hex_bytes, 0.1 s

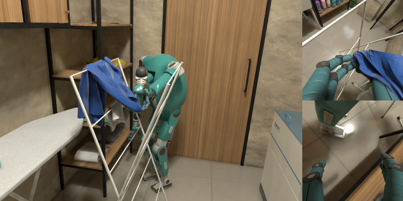R -133 1151 2254, -6 92 -38, -70 -31 -64, 126, tips 0 -75 146, 12 74 147, -12 74 147. L -47 466 1272, 1 76 -65, -92 -25 -30, 0, tips 0 4 144, 12 -10 143, -12 1 145. Camera 1522, 1 31 95, 100 -3 0

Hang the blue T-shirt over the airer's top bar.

800800800800800800000800800800800800800800800800800800800800800800FFF8008FA87380076683A80070D859
